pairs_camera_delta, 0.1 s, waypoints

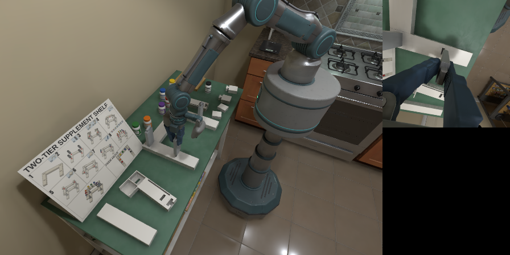R -57 61 906, -3 70 72, 91 32 -27, 15. Base. Camera 844, 4 -69 -72

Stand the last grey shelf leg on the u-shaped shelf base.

position x=+1 y=-2 z=+2 grip=-15 | base forward=+0 left=+0 turn_left=+0.0
